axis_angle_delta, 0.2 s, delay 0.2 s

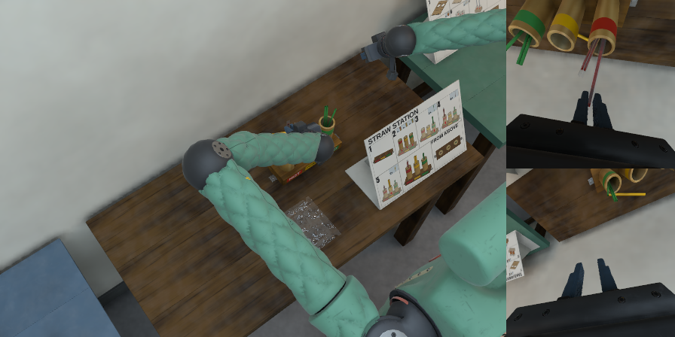R 771 -387 446, 53 -11 -84, 21 98 0, 26. L 785 -98 269, 77 -14 -62, 18 98 0, 10. Base. Camera 27 617 1876, 39 -29 -87, -60 -80 0

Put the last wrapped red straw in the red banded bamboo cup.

right position: 0.1 0.1 -0.1; rotation: -0.15 0.98 0.09 0.1
left position: 0.1 0.0 -5.5; rotation: -0.89 -0.01 -0.45 0.1; gripper: 0.0
base: 0.0 0.0 0.0
